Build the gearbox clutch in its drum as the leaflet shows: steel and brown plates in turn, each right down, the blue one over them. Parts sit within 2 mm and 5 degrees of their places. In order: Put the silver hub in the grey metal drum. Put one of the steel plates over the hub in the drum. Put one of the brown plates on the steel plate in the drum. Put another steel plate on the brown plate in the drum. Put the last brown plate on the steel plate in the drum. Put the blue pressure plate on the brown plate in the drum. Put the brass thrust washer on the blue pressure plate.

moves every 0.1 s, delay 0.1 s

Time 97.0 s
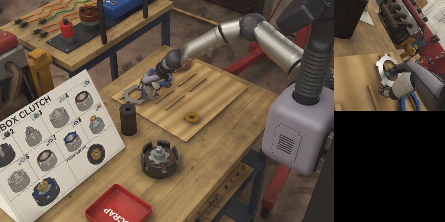C542 R483766570502600500405502530029t513519604i520560605m505560605r492534556e567683554

R499505499
R498503499500500500500
hold
hold
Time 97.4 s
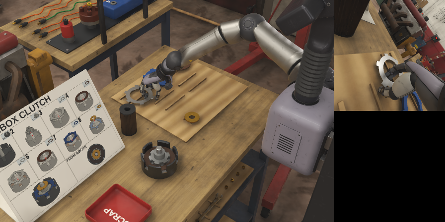C542 R483767570502600499405502530028t513519604i520559605m505560605r492534556e567683554

R500499499
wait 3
Rt500504500i500497500m500496500
Rt500505500i500496500
Ri500496500m500496500
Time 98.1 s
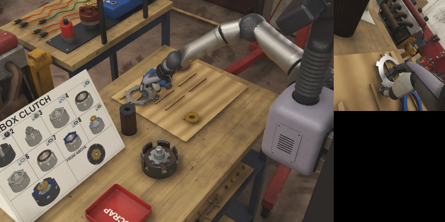C542 R483767570502600499405502530023t513522604i520557605m505557605r492534556e567683554

Rt500504500i500496500m500495500
Rt500503499i500499499m500499499
Rt501511497i500496499m500496498r500500498
Rt502518494i499493498m500493497
Rt502519494i499491498m500492497r500500497
Ri499490497m499491497
R500497498r500500498
R500495498m499491497r500500498
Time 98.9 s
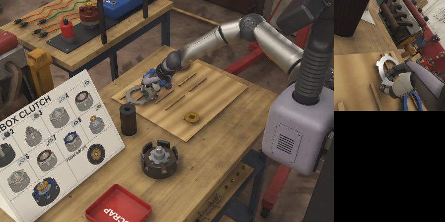C542 R483767570502600499405502530019t513524604i520555605m505555605r492534553e567683554

R500492498r500500498
R500490499
R500489499r500500498
R500490499
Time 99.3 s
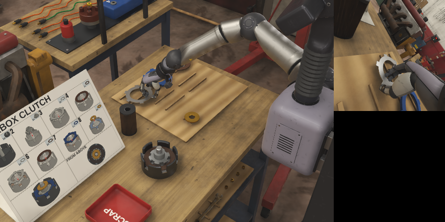C542 R483765569502600499405502530019t513524604i520555605m505555605r492534551e568682555

R500492499e499494498
Rr500501498e500495498
hold
hold
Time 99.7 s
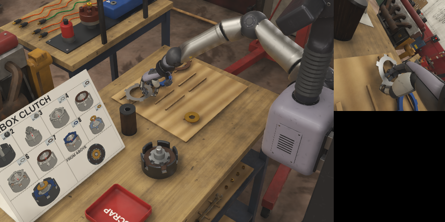C542 R483763569502600499405502530019t513524604i520555605m505555605r492535549e568680554

R504496495
R509494491r500501499
R517489482
R523486474
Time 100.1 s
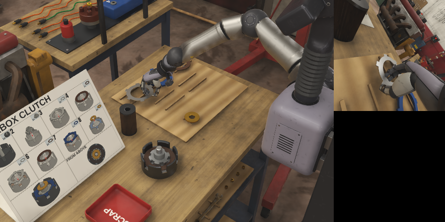C542 R485762567502600499405502530019t513524604i520555605m505555605r492536547e569676554

R528482463501499501500
R531481454e507451476
R532479446e516462487
R530479441500499500500e525476500
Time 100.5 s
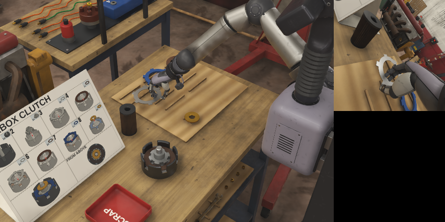C542 R494756554501600501404501529019t513524604i520555605m505555605r492536547e571661547

R526479439500499501500
R522480437
R518481435501499501500
R516483434501498501500
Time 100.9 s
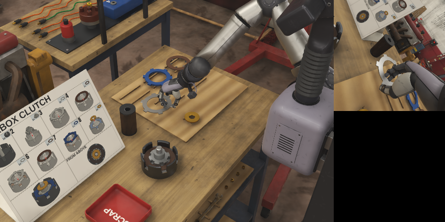C542 R502751537500600501404500528019t513524604i520555605m505555605r492536547e577657547

R513485433501498501500
R511487433501498501500e487490482
R508489432e481492477
R505492432501499501500e476494473
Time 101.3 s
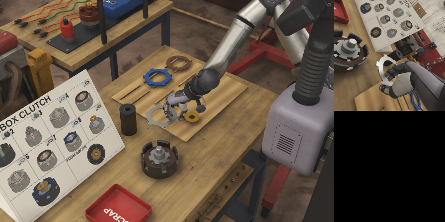C542 R506746515499600502403498526019t513524604i520555605m505555605r492536547e575652542

R501496435500499501500
R497499439
R494503448
R493505458
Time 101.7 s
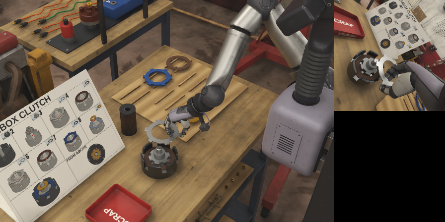C542 R506745493498600503403497525019t513524604i520555605m505555605r492536547e564651530

R494505471
R495504481
R497502490
hold
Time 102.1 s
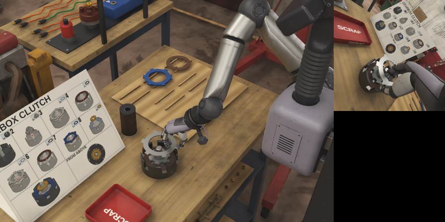C542 R504747485498600503403498525019t513524604i520555605m505555605r492536547e560652525

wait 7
R500500500
hold
hold
R500499500
hold
hold
R500504499501499500500
